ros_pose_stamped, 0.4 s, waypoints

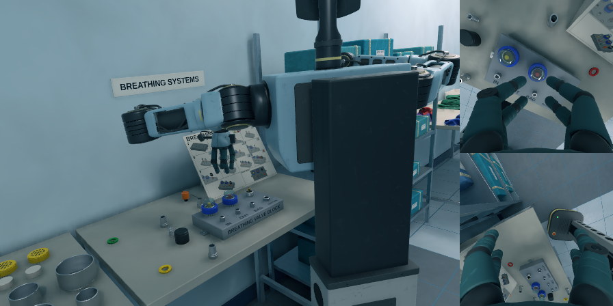R 434 -242 295, 0 0 -100, -99 -13 0, 112, tips 19 -66 131, 19 66 131, -19 66 131, -19 -66 131. L 380 246 185, 0 0 -100, 89 -46 0, 29, tips 19 22 131, 19 -23 131, -19 -22 131, -19 22 131. Base. Camera -715 357 525, 96 -12 -25, -15 -99 -9
right_pose: {position: {x: 0.4339, y: -0.2418, z: 0.2946}, orientation: {x: -0.751, y: 0.660, z: 0.001, w: 0.000}}
right_gripper: {position: 0.1117}
right_thumb: {thumb_x: 0.0186, thumb_y: -0.0659, thumb_z: 0.1311}
right_index: {index_x: 0.0186, index_y: 0.0657, index_z: 0.1312}
right_middle: {middle_x: -0.0186, middle_y: 0.0657, middle_z: 0.1312}
right_ring: {ring_x: -0.0186, ring_y: -0.0657, ring_z: 0.1312}
left_pose: {position: {x: 0.3799, y: 0.2461, z: 0.1854}, orientation: {x: -0.856, y: -0.518, z: -0.002, w: 0.000}}
left_gripper: {position: 0.0291}
left_thumb: {thumb_x: 0.0188, thumb_y: 0.0224, thumb_z: 0.1310}
left_index: {index_x: 0.0186, index_y: -0.0229, index_z: 0.1313}
left_middle: {middle_x: -0.0186, middle_y: -0.0221, middle_z: 0.1308}
left_ring: {ring_x: -0.0186, ring_y: 0.0224, ring_z: 0.1310}
base: {forward: 0.0000, left: 0.0000, turn_left: 0.000}

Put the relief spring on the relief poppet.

right_pose: {position: {x: 0.4338, y: -0.2416, z: 0.2947}, orientation: {x: -0.751, y: 0.660, z: 0.000, w: 0.000}}
left_pose: {position: {x: 0.3384, y: 0.3550, z: 0.1856}, orientation: {x: -0.534, y: -0.845, z: -0.003, w: 0.003}}
left_gripper: {position: 0.0292}
left_thumb: {thumb_x: 0.0188, thumb_y: 0.0225, thumb_z: 0.1309}
left_index: {index_x: 0.0186, index_y: -0.0230, index_z: 0.1313}
left_middle: {middle_x: -0.0186, middle_y: -0.0222, middle_z: 0.1307}
left_ring: {ring_x: -0.0186, ring_y: 0.0225, ring_z: 0.1309}
base: {forward: -0.0001, left: -0.0001, turn_left: 0.000}
